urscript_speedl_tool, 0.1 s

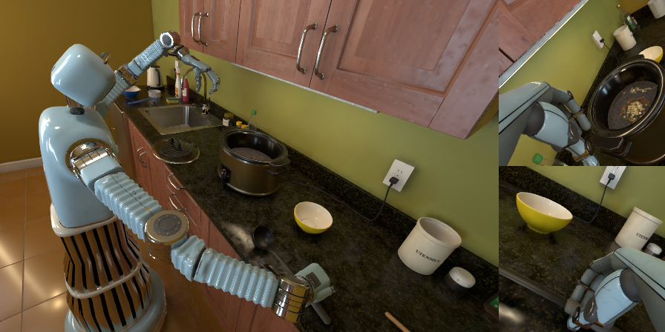R 240 623 385, -13 97 19, 83 0 56, 19, tips 16 71 127, 24 106 127, 6 106 127, -11 106 122, -28 104 106. L -178 268 1085, 0 100 0, -99 0 12, 46, tips 16 -58 127, 25 -120 127, 6 -121 127, -11 -121 123, -27 -124 106. Camera 652, 7 52 85, 99 -13 0

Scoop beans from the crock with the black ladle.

speedl(in_tool([0.000, 0.000, 0.000, 0.00, 0.00, 0.00]), a=5) # right
rq_move(249) # right
set_thumb([0.005, 0.053, -0.013]) # right
set_index([-0.003, -0.029, -0.006]) # right
set_middle([0.000, -0.015, -0.005]) # right
set_ring([0.000, 0.000, 0.000]) # right
set_little([0.000, 0.000, 0.000]) # right
speedl(in_tool([0.000, 0.000, 0.000, 0.00, 0.00, 0.00]), a=5) # left
rq_move(148) # left
set_thumb([0.000, 0.000, 0.000]) # left
set_index([0.000, 0.000, 0.000]) # left
set_middle([0.000, 0.000, 0.000]) # left
set_ring([0.000, 0.000, 0.000]) # left
set_little([0.000, 0.000, 0.000]) # left
